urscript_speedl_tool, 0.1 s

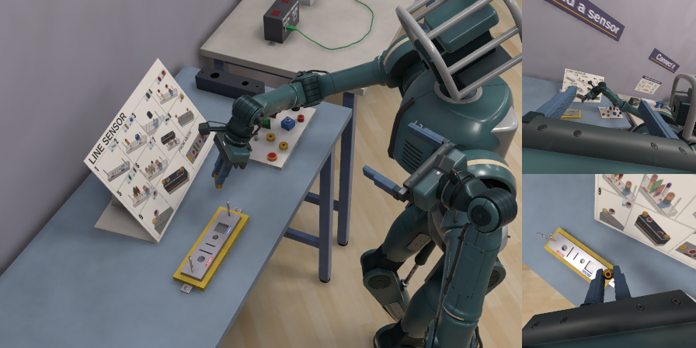R -177 1240 1182, -42 89 -16, -37 -1 93, 16. L 187 856 862, -65 7 75, 73 -20 65, 110. Base. Camera 1388, -4 72 69, 100 6 0

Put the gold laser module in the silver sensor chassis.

speedl(in_tool([0.147, -0.178, 0.045, 0.09, 0.01, -0.21]), a=5) # right
rq_move(254) # right
speedl(in_tool([0.000, 0.000, 0.000, 0.00, 0.00, 0.00]), a=5) # left
rq_move(0) # left
set_base([0.000, 0.000, 0.00])
